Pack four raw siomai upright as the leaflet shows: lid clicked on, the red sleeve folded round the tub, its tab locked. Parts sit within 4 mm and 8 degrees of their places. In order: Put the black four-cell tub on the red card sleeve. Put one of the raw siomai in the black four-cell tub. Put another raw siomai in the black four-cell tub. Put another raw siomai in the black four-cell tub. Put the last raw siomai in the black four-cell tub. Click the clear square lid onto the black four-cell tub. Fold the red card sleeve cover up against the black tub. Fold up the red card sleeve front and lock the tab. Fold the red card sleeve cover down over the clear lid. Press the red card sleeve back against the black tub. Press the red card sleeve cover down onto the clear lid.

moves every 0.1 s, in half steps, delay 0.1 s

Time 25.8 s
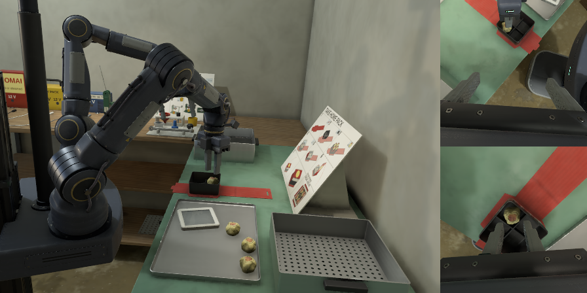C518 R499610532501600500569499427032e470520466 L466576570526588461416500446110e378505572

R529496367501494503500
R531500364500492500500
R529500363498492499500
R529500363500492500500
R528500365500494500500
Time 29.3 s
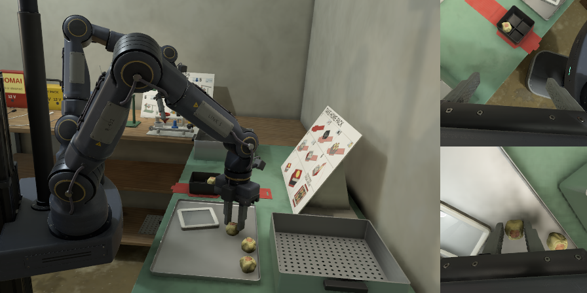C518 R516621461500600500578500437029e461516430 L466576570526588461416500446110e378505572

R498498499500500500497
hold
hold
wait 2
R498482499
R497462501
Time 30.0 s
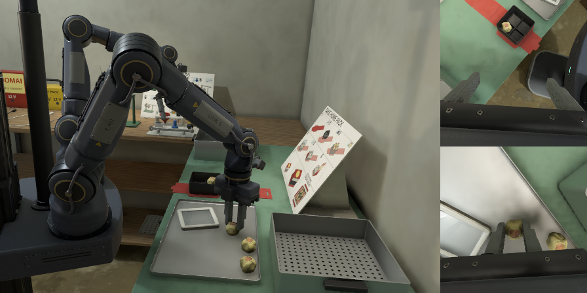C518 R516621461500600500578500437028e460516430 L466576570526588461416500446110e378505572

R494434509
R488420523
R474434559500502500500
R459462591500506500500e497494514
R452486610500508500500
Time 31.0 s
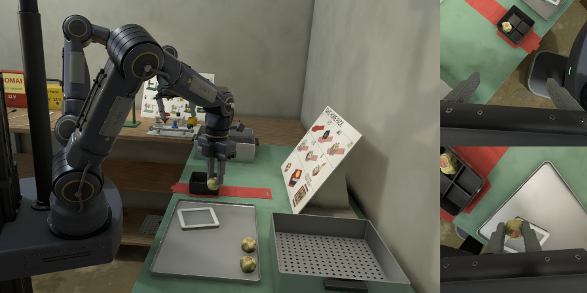C518 R500604498501600500572499431028e459512440 L466576570526588461416500445110e378505572

R453502608500508500500
R457506597500506500500
R471518562502504501500
R486526531
R495520507
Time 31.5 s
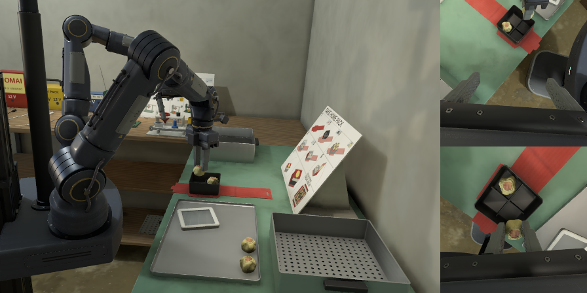C518 R489606524500600500569499427028e464515457 L466576571526588461416500445110e378505572

R498508499
hold
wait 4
R499498497
hold
hold
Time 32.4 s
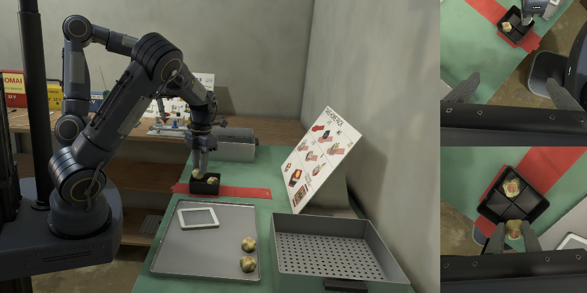C518 R489609525500600500568500427028e465516458 L466576570526588461416500446110e378505572

hold
R499510497
R499524497
R499532497
R499532497
R499530497
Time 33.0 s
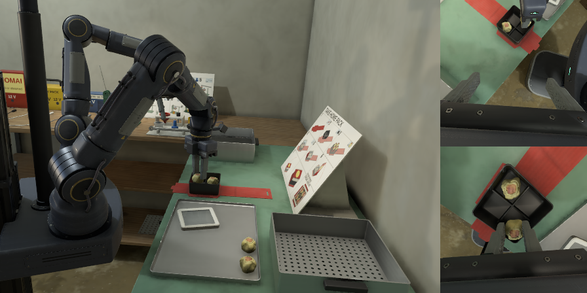C518 R489614525500600500568500427028e467517460 L466576570526588461416500446110e378505572

R498528499
R498522499
R499514497
R499506497
hold
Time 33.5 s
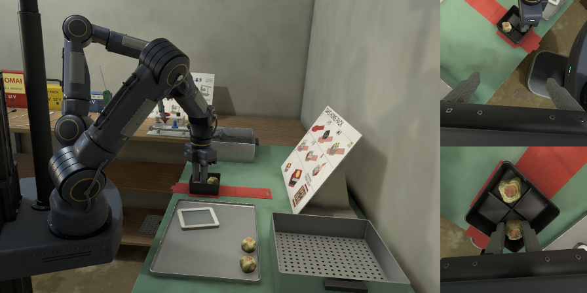C518 R489620524500600500568500427028e469518462 L466576570526588461416500446110e378505572

hold
R498500499500500500505
hold
hold
hold
hold
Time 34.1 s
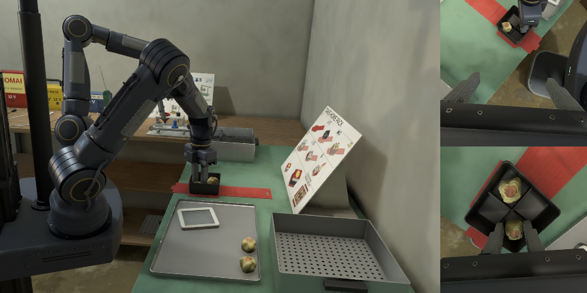C518 R489620525500600500568500427033e469519462 L466576570526588461416500446110e378505572

hold
R499482497
R499464497
R499446497
R500440494500502500500
R512454470500516500500
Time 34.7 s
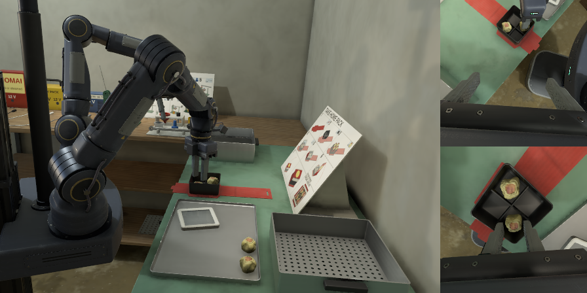C518 R489612524500600500568500427033e467517460 L466576570526588461416500446110e378505572

R524472441500532500500
R536488409500548500500
R544496390500558500500
R547500383500562500500
R549500377498564499500
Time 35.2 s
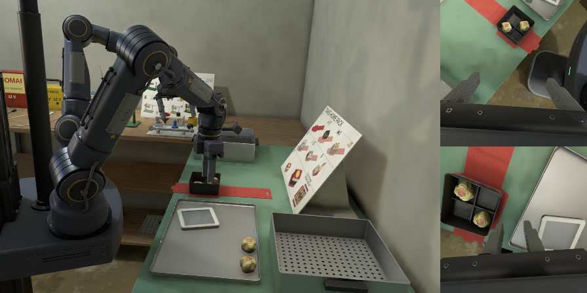C518 R497607504500600500537500407033e460512448 L466576570526588461416500446110e378505572

R548498375498566499500
R548498379500564500500
R548500379500564500500
R548500379500564500500e491504468
R547498381498564499500e498506473
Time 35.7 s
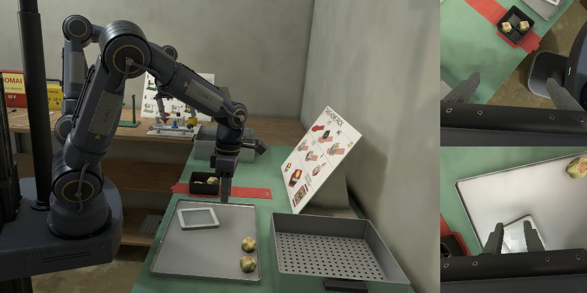C518 R511608472500600500478500403033e453510436 L466576570526588461416500446110e378505572

R547498383498562499500
R542500396498558499500
R535502413500550500500
R524510439500534500500
R511518466500516500500
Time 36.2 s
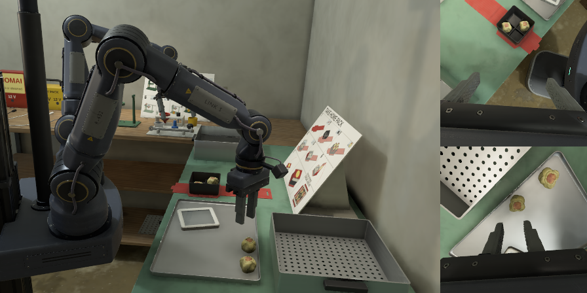C518 R522608445500600500432500427033e454512431 L466576570526588461416500446110e378505572

R503514488
hold
R497500501
hold
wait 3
R497498501
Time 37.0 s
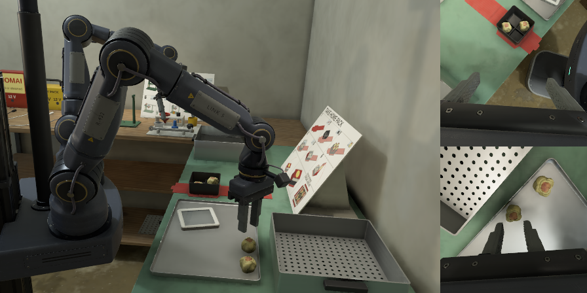C518 R523611443500600500430500429033e456513431 L466576570526588461416500446110e378505572

hold
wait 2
R497512501499502497504
R497524501
R497534501500504500500
R498536499
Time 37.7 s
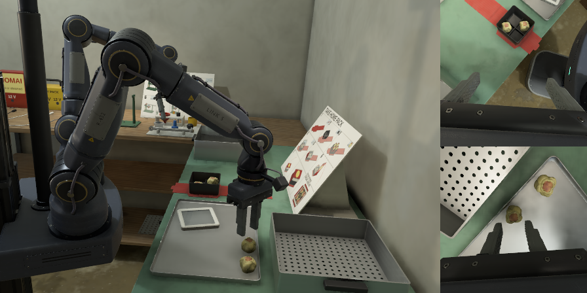C518 R523614443501600499429500430037e457513431 L466576570526588461416500446110e378505572

R498532499
R498524499
R497514501
hold
hold
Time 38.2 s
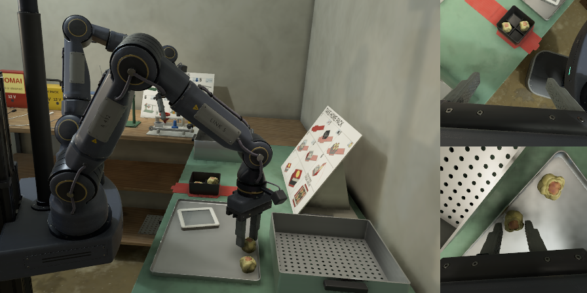C518 R523621443500600500428500430037e461515432 L466576570526588461416500446110e378505572

hold
R498498499501500498497
R498498499501500498496
R498498499500500500500
hold
hold
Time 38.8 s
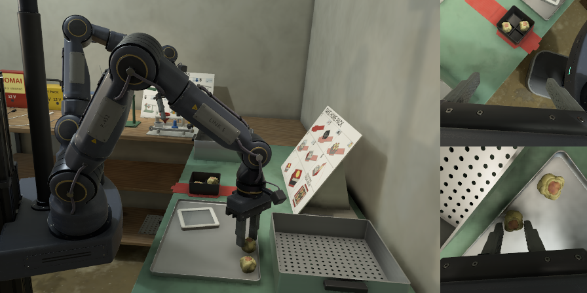C518 R523621443500600500428500430033e460515431 L466576570526588461416500446110e378505572

R499498502500500500497
hold
R498500499500500500497
hold
hold
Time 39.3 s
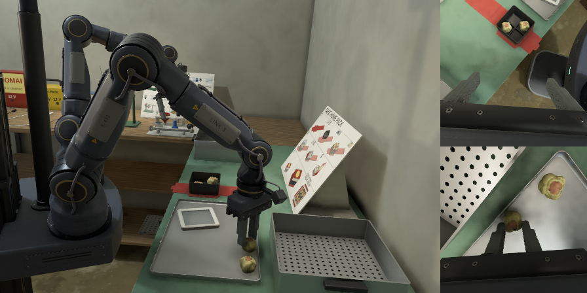C518 R523621443500600500428500430028e461515432 L466576570526588461416500446110e378505572

R498500499
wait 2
R498482499
R497460501
R496432511
R490418526
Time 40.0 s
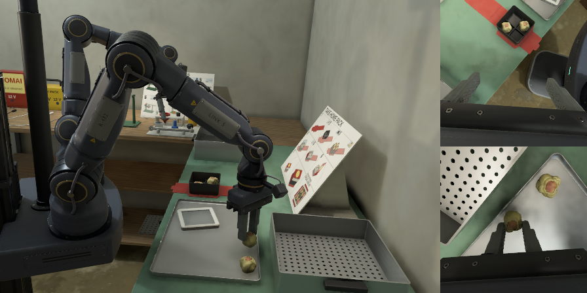C518 R523615443500600500428500430027e459514431 L466576570525588461416500446110e378505572

R479434563
R467462599
R463486621
R461496624500502500500
R461502624
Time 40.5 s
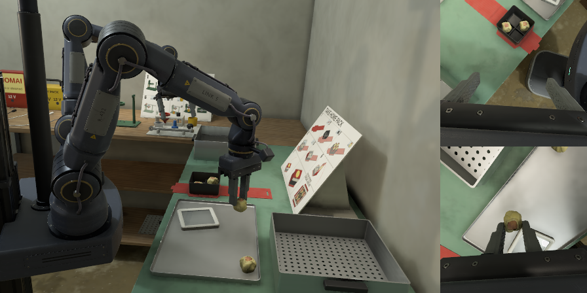C518 R516604465500600499428500431027e452510435 L466576570526588461416500446110e378505572

R460500628
R458502626
R459500624
R461500624e527510556
R461500624
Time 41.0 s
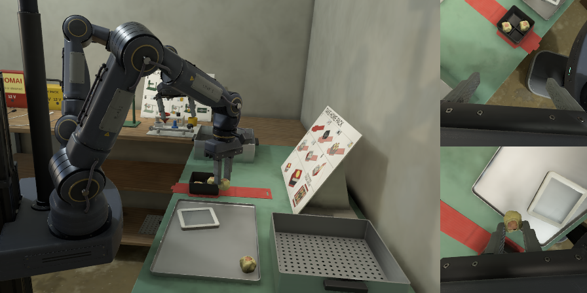C518 R506604499500600499427500431027e457510447 L466576570526588461416500445110e378505572

R463502614502502501500
R466506603
R478518566
R489526532
R497520507
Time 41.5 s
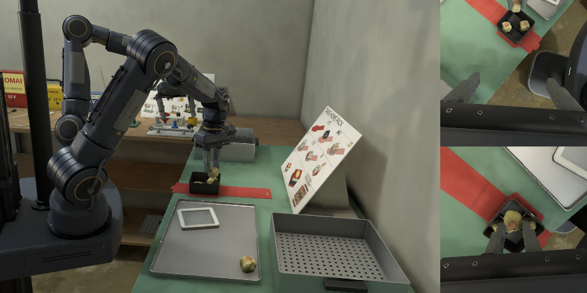C518 R498607524500600500427500432027e462514463 L466576571526588461416500445110e378505572

hold
hold
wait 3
R499498497
R500498496
hold
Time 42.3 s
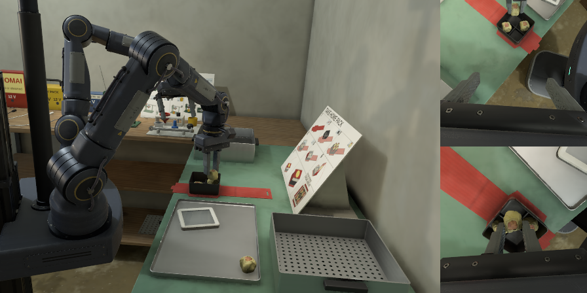C518 R498609524500600500427500432027e463515464 L466576570526588461416500446110e378505572

hold
hold
R497512501
R497524501
R497532501
R500532500
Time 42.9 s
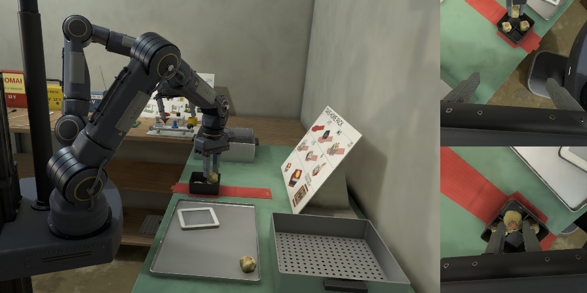C518 R498613524500600500427500432027e463515465 L466576570526588461416500446110e378505572

R500530500
R499524497
R496520499
R498514499
R500508500
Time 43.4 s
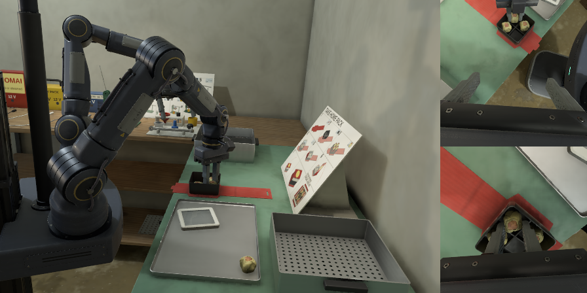C518 R498620525500600500427500432027e466517468 L466576570526588461416500446110e378505572

R499502497
hold
hold
R500498500500500500505
hold
hold
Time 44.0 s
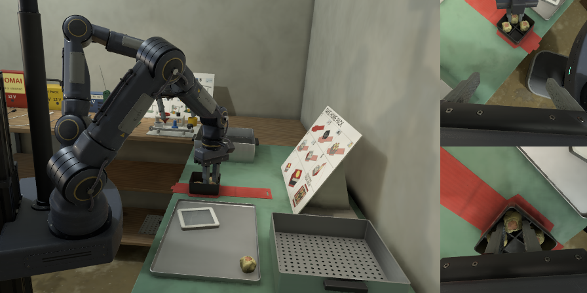C518 R498620525500600500427500432027e466518468 L466576570526588461416500446110e378505572

hold
hold
R499500497
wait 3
R498480499
R499460497
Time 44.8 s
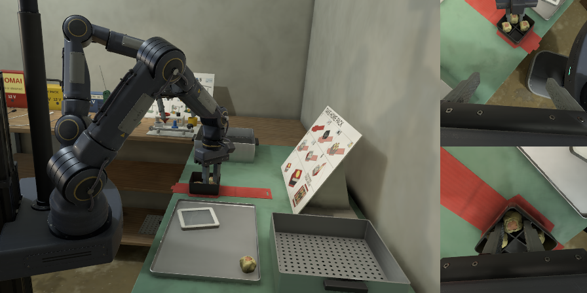C518 R498620524500600500427500432032e466518468 L466576570526588461416500446110e378505572

R499442493
R501434481
R514454439500496500500
R526480392500494500500
R533496364500494500500
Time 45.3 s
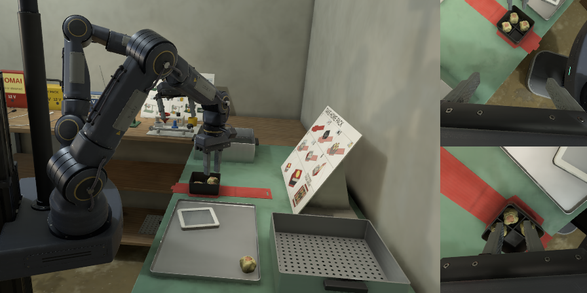C518 R499608519500600500428500431032e461513460 L466576571526588460416500446110e378505572

R532498362500494500500
R532500362498494499500
R532500362498492499500
R534500361500492500500
R533498364500494500500
